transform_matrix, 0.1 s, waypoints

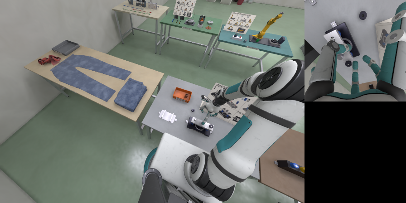R 516 -42 1025, 0 -1 -100, 21 -98 1, 44, tips 0 -30 147, 113 -37 129, 18 25 147, -18 24 147, -113 -37 129. Base. Camera 4 216 1790, 46 22 -86, 42 -91 0
matrix: 0.978 0.208 0.002 0.516 0.208 -0.978 -0.006 -0.042 0.001 0.006 -1.000 1.025; gripper: 0.044; thumb: 0.000 -0.030 0.147; index: 0.113 -0.037 0.129; middle: 0.018 0.025 0.147; ring: -0.018 0.024 0.147; little: -0.113 -0.037 0.129
base: 0.000 0.000 0.000

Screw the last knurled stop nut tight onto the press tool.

matrix: 0.650 0.760 0.003 0.544 0.760 -0.650 -0.002 -0.007 0.000 0.004 -1.000 1.025; gripper: 0.045; thumb: 0.000 -0.030 0.146; index: 0.112 -0.036 0.129; middle: 0.018 0.025 0.145; ring: -0.018 0.024 0.146; little: -0.112 -0.036 0.130
base: 0.001 0.000 0.000
